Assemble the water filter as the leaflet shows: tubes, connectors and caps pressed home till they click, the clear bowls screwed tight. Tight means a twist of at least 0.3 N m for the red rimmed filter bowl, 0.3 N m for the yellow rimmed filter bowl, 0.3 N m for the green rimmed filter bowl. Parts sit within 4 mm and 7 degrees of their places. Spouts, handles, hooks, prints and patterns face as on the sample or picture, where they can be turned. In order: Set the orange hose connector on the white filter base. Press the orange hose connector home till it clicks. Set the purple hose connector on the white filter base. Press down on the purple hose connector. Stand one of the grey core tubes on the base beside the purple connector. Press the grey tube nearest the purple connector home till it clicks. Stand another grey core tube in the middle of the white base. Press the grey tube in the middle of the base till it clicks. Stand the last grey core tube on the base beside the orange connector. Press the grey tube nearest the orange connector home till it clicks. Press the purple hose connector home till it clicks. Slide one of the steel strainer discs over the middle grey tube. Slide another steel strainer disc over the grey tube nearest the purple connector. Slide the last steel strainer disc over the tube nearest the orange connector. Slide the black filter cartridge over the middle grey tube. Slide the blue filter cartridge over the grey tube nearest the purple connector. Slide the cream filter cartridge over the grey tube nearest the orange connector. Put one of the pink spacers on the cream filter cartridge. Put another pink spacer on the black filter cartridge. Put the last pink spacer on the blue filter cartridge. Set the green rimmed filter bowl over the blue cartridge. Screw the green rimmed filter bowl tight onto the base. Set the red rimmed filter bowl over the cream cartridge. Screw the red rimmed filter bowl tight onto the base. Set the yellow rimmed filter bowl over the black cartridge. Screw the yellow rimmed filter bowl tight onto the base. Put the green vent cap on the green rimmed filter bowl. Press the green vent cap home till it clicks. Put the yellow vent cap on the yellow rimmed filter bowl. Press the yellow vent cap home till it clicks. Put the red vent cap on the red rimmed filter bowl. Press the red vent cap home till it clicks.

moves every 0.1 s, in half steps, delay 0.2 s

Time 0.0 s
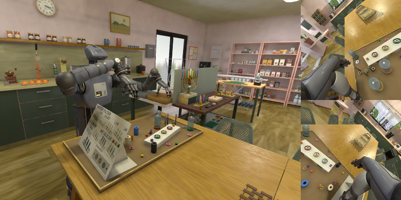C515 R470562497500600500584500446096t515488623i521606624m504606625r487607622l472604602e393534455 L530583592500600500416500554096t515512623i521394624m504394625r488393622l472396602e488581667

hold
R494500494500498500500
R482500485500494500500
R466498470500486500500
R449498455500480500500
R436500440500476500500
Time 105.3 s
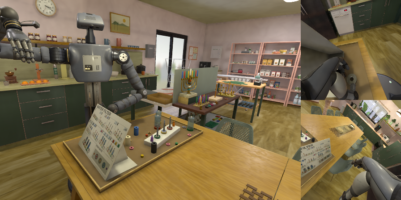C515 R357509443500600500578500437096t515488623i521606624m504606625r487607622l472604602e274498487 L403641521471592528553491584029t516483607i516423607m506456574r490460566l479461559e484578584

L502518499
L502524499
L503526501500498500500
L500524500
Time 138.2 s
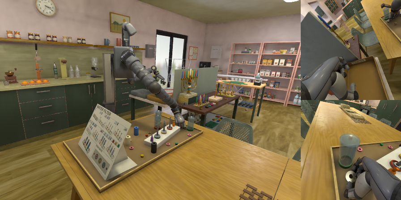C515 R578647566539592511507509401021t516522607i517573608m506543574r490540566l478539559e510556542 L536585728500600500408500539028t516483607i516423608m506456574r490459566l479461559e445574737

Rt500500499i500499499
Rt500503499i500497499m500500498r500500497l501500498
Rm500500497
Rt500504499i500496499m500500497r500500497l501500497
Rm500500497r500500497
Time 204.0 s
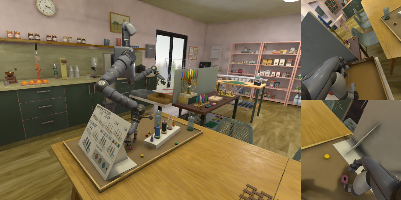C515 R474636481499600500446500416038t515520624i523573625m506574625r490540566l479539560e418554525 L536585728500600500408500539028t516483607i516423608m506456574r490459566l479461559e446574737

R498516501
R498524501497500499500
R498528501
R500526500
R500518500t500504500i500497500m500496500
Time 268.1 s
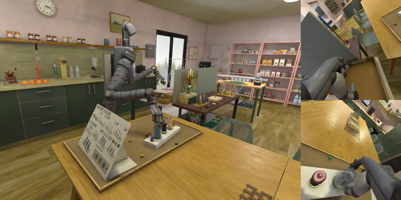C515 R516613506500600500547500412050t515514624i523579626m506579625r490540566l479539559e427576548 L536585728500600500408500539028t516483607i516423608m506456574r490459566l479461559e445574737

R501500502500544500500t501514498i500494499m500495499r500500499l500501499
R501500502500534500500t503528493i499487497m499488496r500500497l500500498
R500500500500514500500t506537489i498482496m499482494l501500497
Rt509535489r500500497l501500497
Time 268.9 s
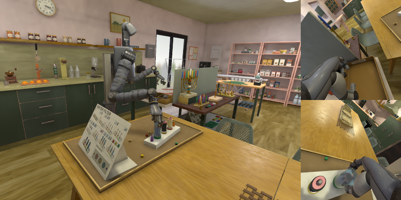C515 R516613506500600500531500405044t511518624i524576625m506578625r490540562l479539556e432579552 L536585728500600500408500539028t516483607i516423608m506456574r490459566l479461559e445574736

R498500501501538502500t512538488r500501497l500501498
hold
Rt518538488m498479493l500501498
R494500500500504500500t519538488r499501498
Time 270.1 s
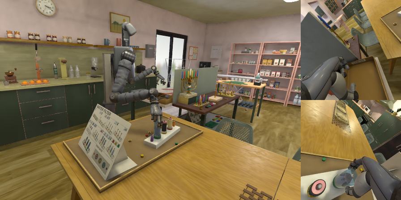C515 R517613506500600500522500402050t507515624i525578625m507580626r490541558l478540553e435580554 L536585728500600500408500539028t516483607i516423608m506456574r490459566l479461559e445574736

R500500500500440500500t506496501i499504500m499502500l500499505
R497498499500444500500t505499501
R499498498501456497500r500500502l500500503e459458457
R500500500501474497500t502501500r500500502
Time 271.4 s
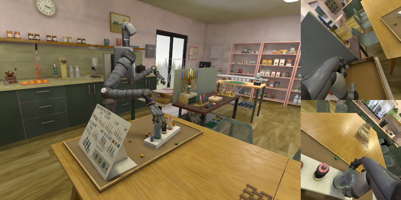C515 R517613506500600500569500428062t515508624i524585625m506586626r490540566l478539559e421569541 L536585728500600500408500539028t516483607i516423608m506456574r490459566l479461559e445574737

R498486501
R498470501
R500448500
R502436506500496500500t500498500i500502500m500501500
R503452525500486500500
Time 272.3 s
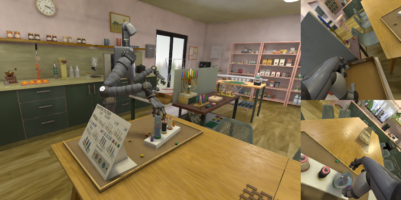C515 R517601511500600500576500435065t515507624i524587625m506587626r490540566l478539559e419565538 L536585728500600500408500539028t516483607i516423608m506456574r490459566l479461559e445574737

R504510569500462500500e484478487
R504512569502462499500
R504512569502462499500
R504510569502462499500
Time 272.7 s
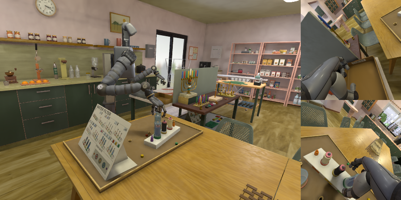C515 R517602524500600500589500455065t515507624i524587625m506587626r490540566l478539559e415562536 L536585728500600500408500539028t516483607i516423608m506456574r490459566l479461559e445574737

R504510569500462500500
R504510569500462500500
R504510569500462500500
R502510563502466499500
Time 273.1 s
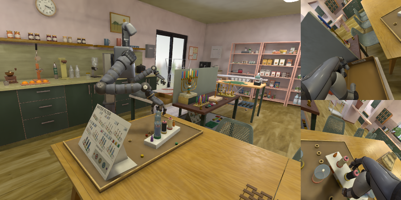C515 R518605541500600500599500485065t515507624i524587625m506587626r490540566l478539559e415558533 L536585728500600500408500539028t516483607i516423608m506456574r490459566l479461559e445574737

R503508556502468499500
R504506545500474500500
R503504533500482500500
R501504521502490499500
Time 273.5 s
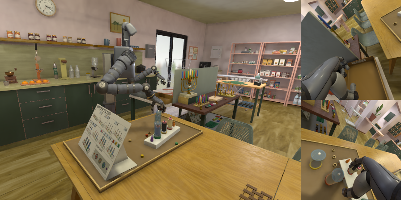C515 R519607554500600500599500511065t515507624i524587625m506587626r490540566l478539559e418557528 L536585728500600500408500539028t516483607i516423608m506456574r490459566l479461559e445574737

R500502513502494499500
hold
hold
hold
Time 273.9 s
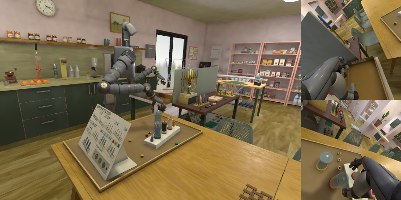C515 R519608559500600500598500520065t515507624i524587625m506587626r490540566l478539559e420557526 L536585728500600500408500539028t516483607i516423608m506456574r490459566l479461559e445574737

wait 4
R500514500498500501500
R500532500
R501548502
R498556501
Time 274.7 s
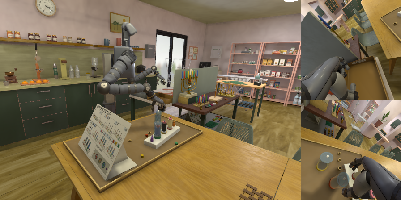C515 R519608560500600500598500521065t515507624i524587625m506587626r490540566l478539559e421557527 L536585728500600500408500539028t516483607i516423608m506456574r490459566l479461559e445574737

R498548501
R500534500t500504500i500496500m500496500
R500518500t500505500i500495500m500495500
R500508500t500505500i500495500m500495500
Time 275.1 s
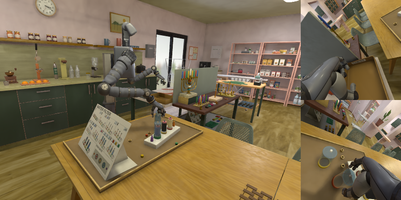C515 R519619560500600500598500521065t515507624i524587625m506587626r490540566l478539559e420560530 L536585728500600500408500539028t516483607i516423608m506456574r490459566l479461559e445574737

Rt500505500i500495500m500495500
Rt500504500i500495500m500495500
Rt500504500i500495500m500495500
Rt500504500i500495500m500494500
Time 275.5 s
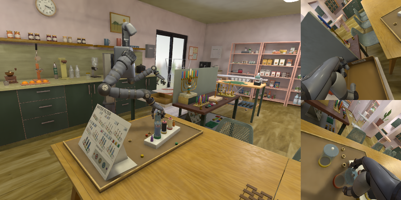C515 R519622560500600500598500521055t515512624i524582625m506581626r490540566l478539559e420561530 L536585728500600500408500539028t516483607i516423608m506456574r490459566l479461559e445574737

Rt500499500i500495500m500499500
Rt500500499i500499500m500499499
Rt500508499i499497499m500496498r500500499
Rt501518498i499494499m500492498r500500497l501501498
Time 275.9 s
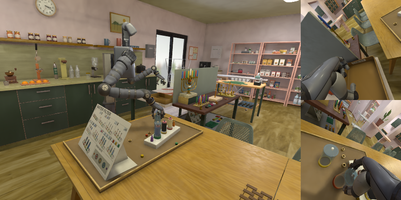C515 R519622560500600500598500521048t515514625i524576626m506577626r490540566l478539559e420561530 L536585728500600500408500539028t516483607i516423608m506456574r490459566l479461559e445574737

R500498500t502522497i499491499m500490498
R500486500i499491499r500500497l501501497
R500472500t501521496i499489498m500488497r500500497
R500452500l501500498
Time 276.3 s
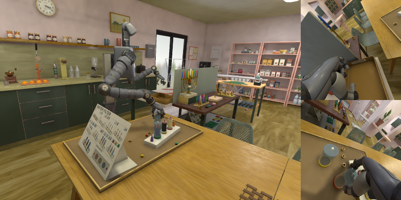C515 R519622560500600500598500521046t515516624i524576625m506577625r490540564l479539558e420561530 L536585728500600500408500539028t516483607i516423608m506456574r490459566l479461559e445574737

R500434500r500500497l500500498
R502418499
R503408497r500501497l500500498
R512408491500496500500
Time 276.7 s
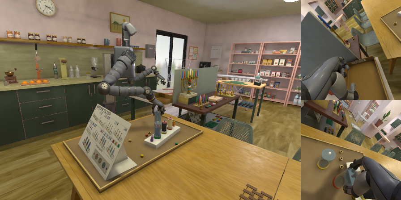C515 R519612560500600500598500521045t515516624i524575625m507576625r490540561l479540555e420558528 L536585728500600500408500539028t516483607i516423608m506456574r490459566l479461559e445574737

R522416484501492502500r500501498l500501498
R537430472501488502500
R548444461500484500500r500501498l500501498
R561456452500480500500
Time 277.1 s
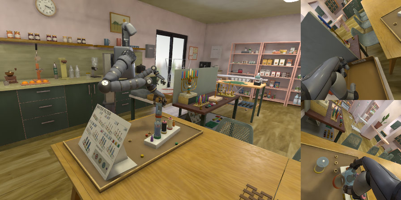C515 R521593558500600500597500524045t515516624i524575625m507576625r490541558l478540553e425552519 L536585728500600500408500539028t516483607i516423608m506456574r490459566l479461559e445574737

R569464445500478500500
R568474447500480500500r500502499l500501499
R556486456499482498500
R535502472499488498500
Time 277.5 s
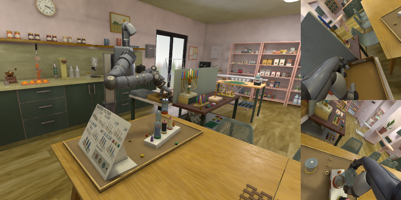C515 R532584550499600500594501535045t515516624i524575625m507576625r490541556l478541551e439543509 L536585728500600500408500539028t516483607i516423608m506456574r490459566l479461559e445574737

R516514486
R505518496500498500500
R500512500
R500506500
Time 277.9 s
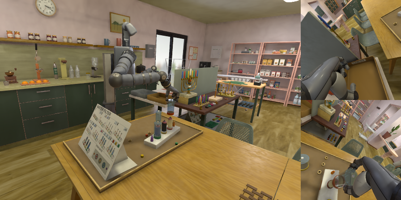C515 R542583542500600499589500545045t515516624i524575625m507576625r490543556l478542551e446539505 L536585728500600500408500539028t516483607i516423608m506456574r490459566l479461559e445574737

hold
hold
hold
hold
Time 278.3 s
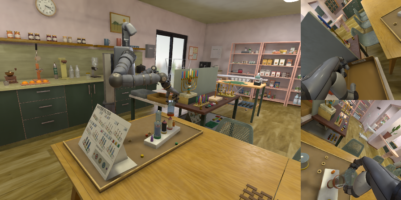C515 R543584542500600499589500546045t515516624i524575625m507576625r490543556l478542551e447540505 L536585728500600500408500539028t516483607i516423608m506456574r490459566l479461559e445574737

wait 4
R499498503
hold
hold
R500500500
hold
R500502500
R502510499
R503518497503500501500
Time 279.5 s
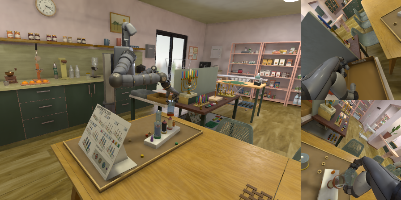C515 R542584542500600499589500546045t515516624i524575625m507576625r490543556l478542551e446540505 L536585728500600500408500539028t516483607i516423608m506456574r490459566l479461559e445574737

R501522497
R500524500
R500526500
R500532500
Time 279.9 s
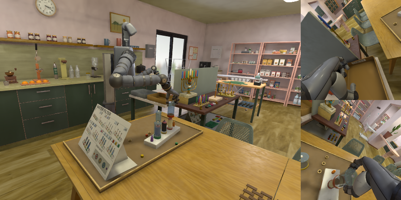C515 R543587541499600500589500546045t515516624i524575625m507576625r490543556l478542551e447540506 L536585728500600500408500539028t516483607i516423608m506456574r490459566l479461559e445574737

R500546500
R500560500
R500564500
R498562501t502521496m499488497
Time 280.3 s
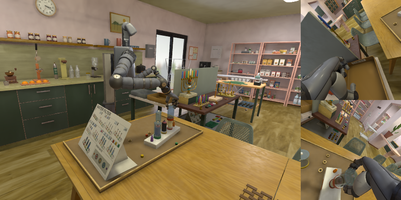C515 R543595542499600501589500546045t515516624i524575625m507576625r490543556l478542551e447542507 L536585728500600500408500539028t516483607i516423608m506456574r490459566l479461559e445574737

R498548501
R498532501
R500522500
R500518500
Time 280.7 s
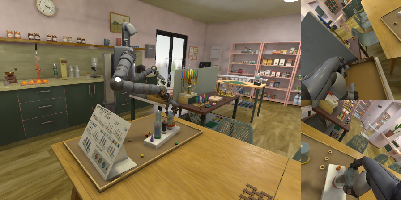C515 R543608542499600501589501546045t515516624i524575625m506576625r490543556l478542551e447547509 L536585728500600500408500539028t516483607i516423608m506456574r490459566l479461559e445574737

hold
hold
hold
R499504498500526500500
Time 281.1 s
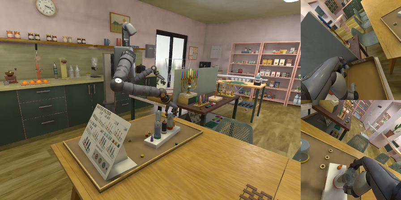C515 R543611542500600501589500546045t515516624i524575625m506576625r490543556l478542551e447548510 L536585728500600500408500539028t516483607i516423608m506456574r490459566l479461559e445574737

R499504498500552500500t501520497i499491499m500490498
R497504499500576500500e462586576
R499504498500592500500
R499504498500602500500t501519497
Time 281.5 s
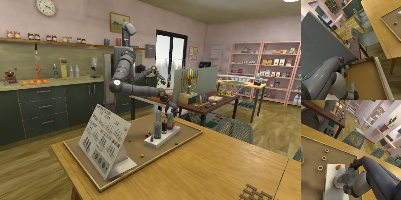C515 R543611542500600501596500529045t515515624i524575625m506576625r490543556l478542551e444553513 L536585728500600500408500539028t516483607i516423608m506456574r490459566l479461559e445574737

R499504498498604501500
R499504498498602501500
R499504498500602500500t502518497
R499504498501604502500
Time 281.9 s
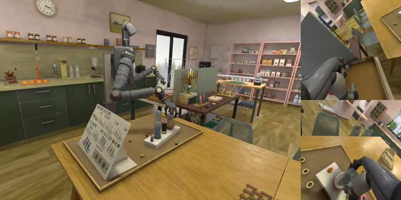C515 R543611542501600501595500470045t515516624i524575625m506576626r490543556l478542551e441574537 L535585728500600500408500539028t516483607i516423608m506456574r490459566l479461559e445574736

R500504500501600502500e577532583
R498502501499582503500e566514542
R498502501498560501500t501514498i499494499m500492498
R498502501500538500500t501505500i500498500m500497500
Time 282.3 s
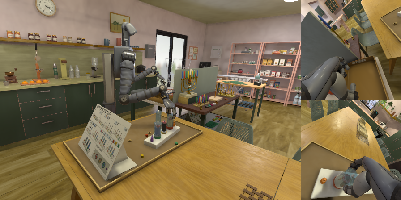C515 R543611541501600501543500410045t515515624i524575625m506576626r490543556l478542551e454585560 L536585728500600500408500539028t516483607i516423608m506456574r490459566l479461559e445574736

R498502501501520502500t500499500i500501500m500501500
R498502501501508502500t501498500i500502500m500502500
Rt500497500i500503500m500503500
R499502498t500496500i500504500m500503500
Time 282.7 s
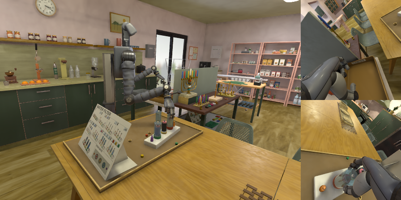C515 R543611541501600500514500401047t515515624i525576626m506577626r490543556l478542551e461586565 L536585728500600500408500539028t516483607i516423608m506456574r490459566l479461559e445574737

Ri500506500m500505500r500498504l501498503
Ri499504500m500503500r500499504l500499503
Rr500498507l501498506
R500500500500488500500r500500504
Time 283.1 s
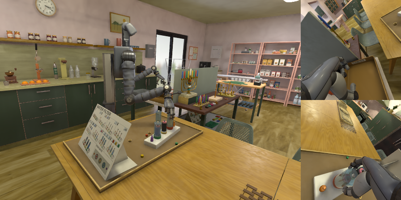C515 R543612541500600501513500401055t515511624i525581626m506581626r490543556l478542551e462586565 L536585728500600500408500539028t516483607i516423608m506456574r490459566l479461559e445574737

R500500500500464500500r500500504l500499502e467494463
R499500498500438500500r500500502l500500502
R499500498500416500500r500500502l501499502
R499498498500404500500e426458401
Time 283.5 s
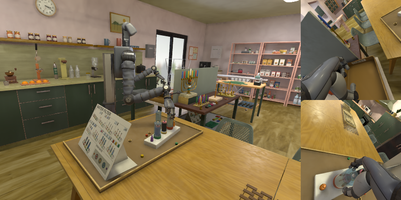C515 R543612542500600501519500402058t515510624i524583626m506583626r490541562l479540557e459586562 L536585728500600500408500539028t516483607i516423608m506456574r490459566l479461559e445574737

R498498501499400498500r500499501l500500502
R500500500502398499500r500499501l500500501
R500500500502398499500
R500498500502400499500t500501500r500500501
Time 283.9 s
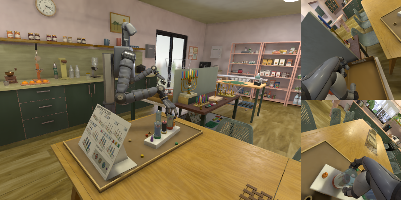C515 R543612541500600500579500438058t515510624i524583626m506583626r490541565l479539559e445578542 L536585728500600500408500539028t516483607i516423608m506456574r490459566l479461559e445574736

R500498500502400499500
R502498499502404499500
R502498499502412499500
R501498497502418499500e563402439
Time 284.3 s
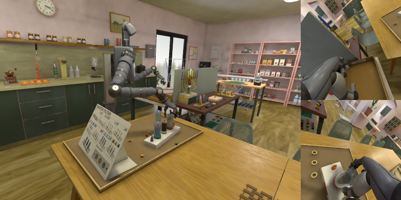C515 R542612542499600500600501508058t515511624i524583626m506583626r490540566l479539559e442557517 L536585728500600500408500539028t516483607i516423608m506456574r490459566l479461559e445574736

R501498497502422499500
R501498497502424499500
R501498497502420499500
R500498500502410499500
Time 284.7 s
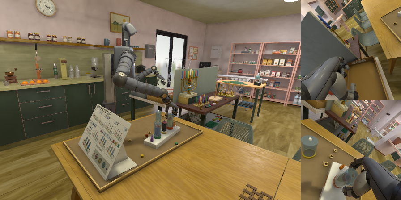C515 R542612542499600500576501565057t515511624i524583626m506583626r490540566l479539559e455537503 L536585728500600500408500539028t516483607i516423608m506456574r490459566l479461559e445574736

R501498502502402499500
R503500501500398500500
R502500499500398500500
R500498500500400500500
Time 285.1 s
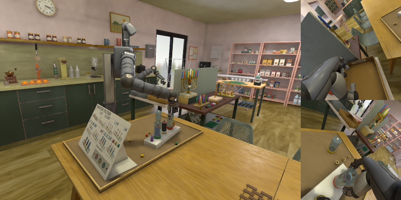C515 R542611542500600500522500598057t515511624i524583626m506583626r490540566l479539559e467541506 L536585728500600500408500539028t516483607i516423608m506456574r490459566l479461559e445574737

R500498500500408500500t500505500i500495500m500494500
R499500498498422501500
R499500498498446501500m500494500
R500500500500474500500t500504500i500495500m500494500
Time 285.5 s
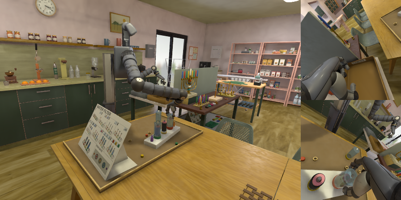C515 R543611542500600501452499588056t515512624i524582626m506582626r490540566l479539559e483547513 L536585728500600500408500539028t516483607i516423608m506456574r490459566l479461559e445574737

R500500500500504500500t500499500i500495500m500499499
R500502500498536501500t500501500i500499500m500498499
R499502498498564501500t500509499i500497499m500495498r500500499l500501499
R499502498499588498500t501516498i499494499m500492498r500500497l501500497
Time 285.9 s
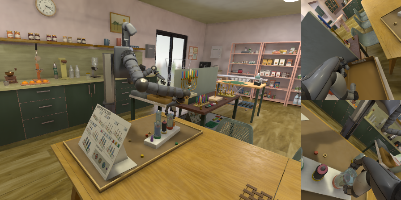C515 R543611542500600501434499575048t515514625i524577626m506577626r490540566l479539559e487548516 L536585728500600500408500539028t516483607i516423608m506456574r490459566l479461559e445574737

R499502498499602498500t502518497i499492499m500490498
R500500500500606500500t502518497i499491499m500489498r500500497l501500497
R500500500500606500500r500500497l501500497
R499500498499606498500
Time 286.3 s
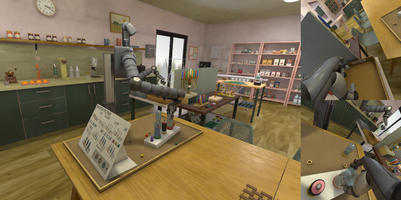C515 R543611542500600500477500597047t515516624i524577625m506577625r490540564l479539558e474545509 L536585728500600500408500539028t516483607i516423608m506456574r490459566l479461559e445574737

R499502498499602498500r500500497l500500498
R499502498499592498500
R498502501500582500500r499500497l500501498e445514507
R499502503500578500500e429578539
